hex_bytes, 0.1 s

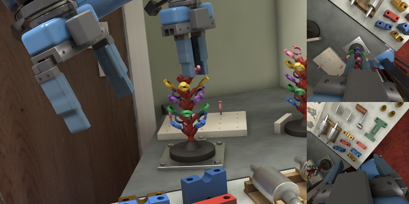R -84 137 581, 34 94 -1, -51 18 -84, 94. L 64 159 873, 5 100 -8, -82 0 -58, 22. Base. Camera 350, -3 24 97, 99 11 0

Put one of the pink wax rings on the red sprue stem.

800800800800800800000800800800800800800C78800800800
